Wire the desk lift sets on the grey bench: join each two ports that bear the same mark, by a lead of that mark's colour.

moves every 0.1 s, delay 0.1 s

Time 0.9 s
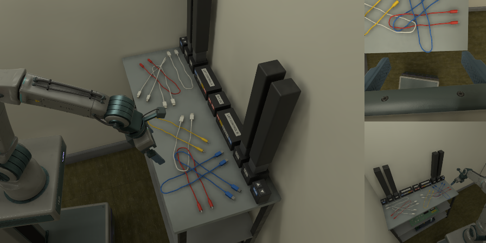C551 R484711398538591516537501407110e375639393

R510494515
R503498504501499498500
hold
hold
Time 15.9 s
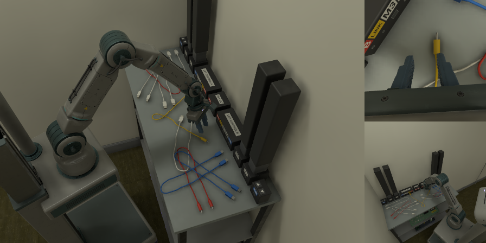C551 R527779462526595484449500414035e452661454

R500503494
hold
hold
hold
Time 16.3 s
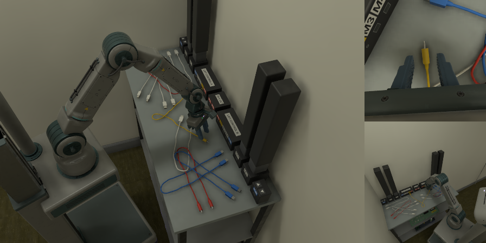C551 R527782458525595483443500418035e453662453

hold
R500508500502499503490
R500516500504498506500
R501517499503499505500
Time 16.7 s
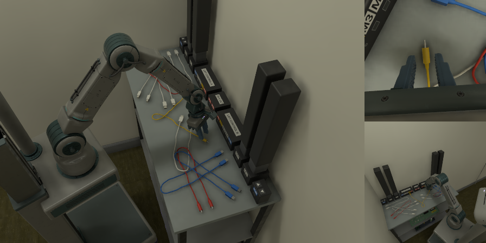C551 R527784458523596485444500417025e454662453

R500513500
R499508501
R500505500
hold
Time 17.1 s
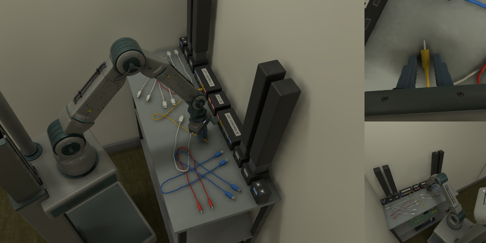C551 R527789458520597487445500417025e459666451

hold
R500499500500500500475
hold
R500500500
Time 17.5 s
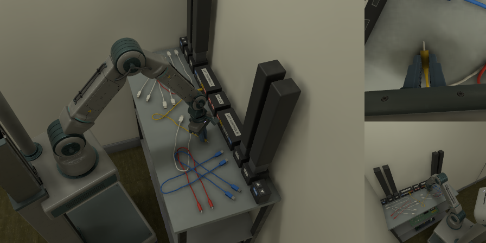C551 R527789458520597487445500417011e459666451

hold
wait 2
R500490500
R500481501500498500500
R501479503500488499500
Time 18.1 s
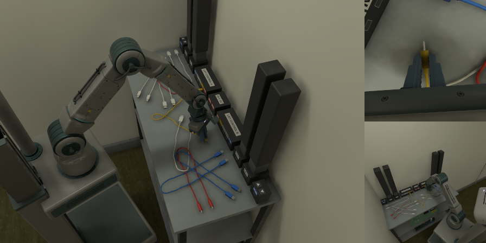C551 R527787458520597487445500416011e459665451

R502483505500478499500
R505486511500471498500
R508490517500467497500
R511496520500465497500
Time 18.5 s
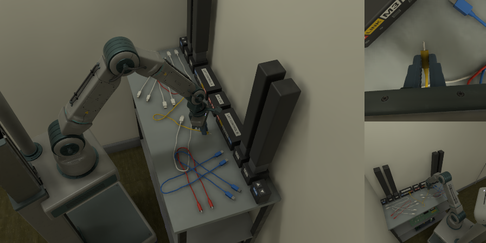C551 R529779462526596494478500403011e455660445

R512501519500466498500
R511505514500471498500
R509507508501478498500
R504505504501488499500
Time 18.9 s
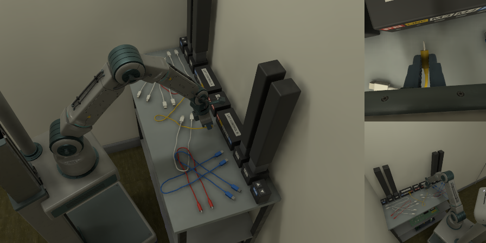C551 R534780469529596507524500403011e460662438

hold
hold
R500499500
R502500500
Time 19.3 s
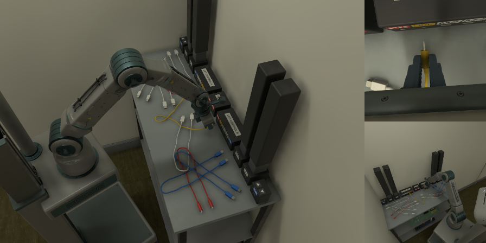C551 R534781469528595509530500405011e462663435

R506501501499499501500
R509503502498499502500
R510505502499499501500
R508506503
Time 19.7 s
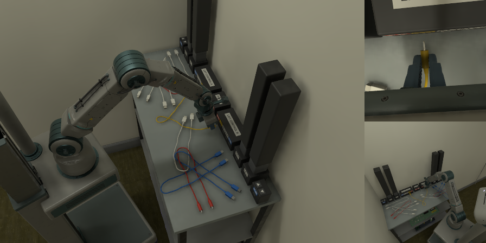C551 R537782470527596508531499405011e464665435

R507505502
R506504502
R505501501
R504499502
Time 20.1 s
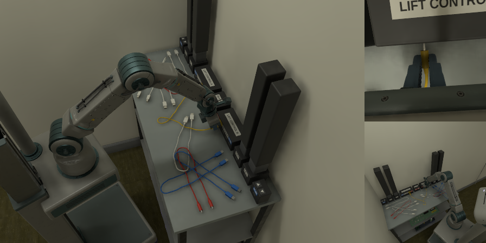C551 R540784470527596508532499405011e467668436

R503499502
hold
hold
R506499502
R509499503
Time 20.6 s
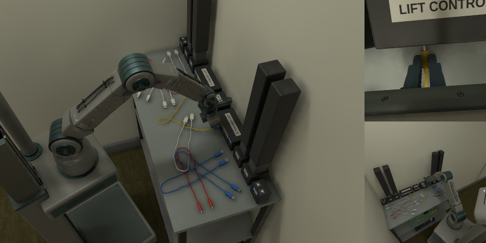C551 R540784471526596508532499405011e467669436

R513499504
R514499505
R514499505
R510500504
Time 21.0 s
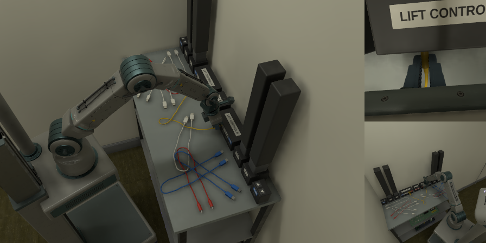C551 R543784471525597507532499405011e469671436

R505499502
R501499500
R499499500
R499499499
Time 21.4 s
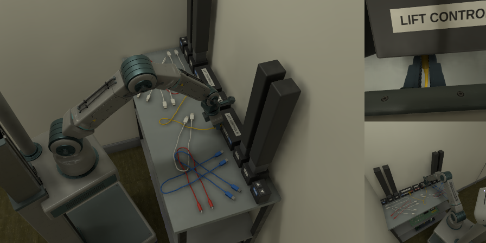C551 R543784471526596508532499405011e469670436

hold
R498499500
hold
hold
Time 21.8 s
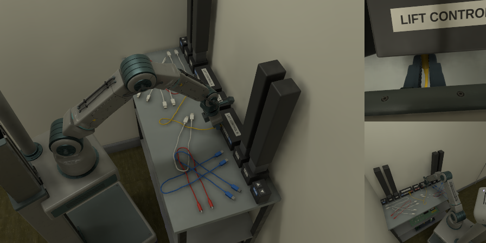C551 R543784471527596508532499405011e468670436

R499499500500500501510
R499499499500500501508
hold
hold
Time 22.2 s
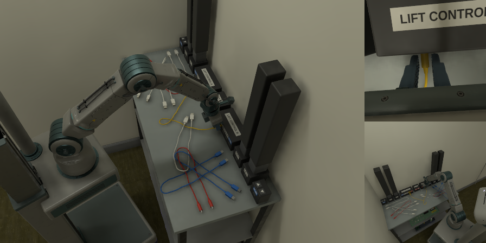C551 R543784471526596508532499405019e468670436

hold
hold
R496489499
R494479497e489486491
R497476486500497498500
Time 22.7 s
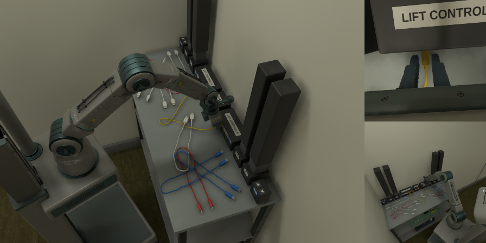C551 R542781471526596508532499405019e467668435

R502481474501493497518
R504489462502491497500
R505495453502490496500
R506500449502490496500
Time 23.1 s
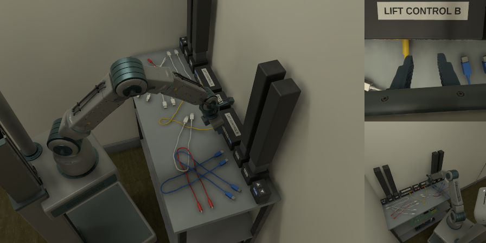C551 R542774458530595513541499409037e463663424

R505505450503490496500
R505509452503490496500
R505511454503490496500
R504513464503492497500
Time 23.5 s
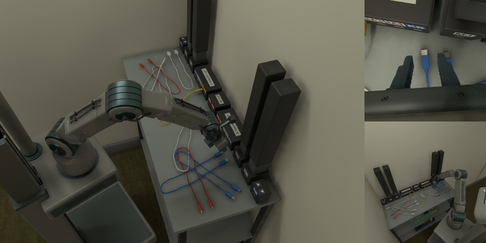C551 R544777436533592521555499416037e462664403

R503514475502494498500
R502509488
R501503497500499499500
hold
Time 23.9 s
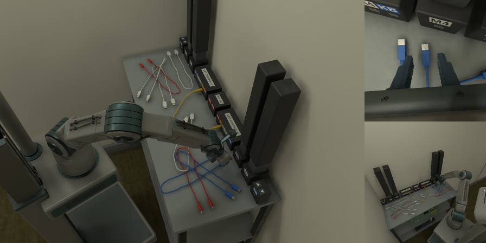C551 R545781427533591526561500421037e463670389

hold
R501511501499501502490
R502520501498502503500
R502520501
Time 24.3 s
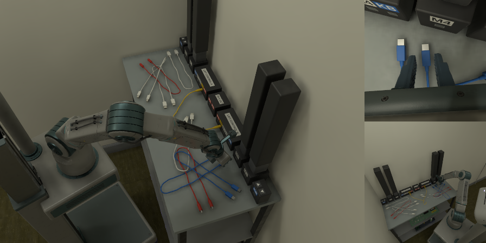C551 R545784427532591525560500420027e464671390

R500513501
R499507500
R500504500
R500502500
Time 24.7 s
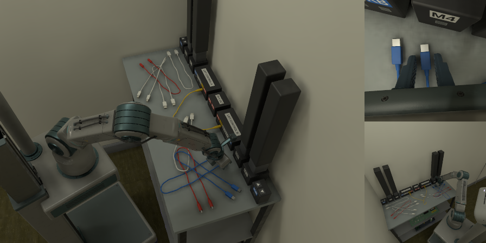C551 R546789428532592524560500420027e468674392

hold
R500500500500500500473
hold
hold
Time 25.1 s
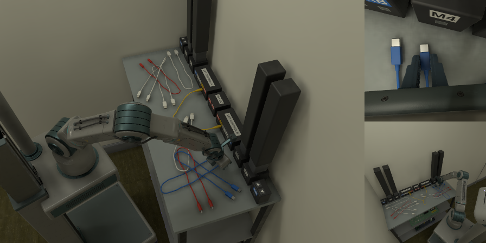C551 R546790428532592524560500420014e468674392

hold
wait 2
R500491500
R499479499
R495468497500502500500
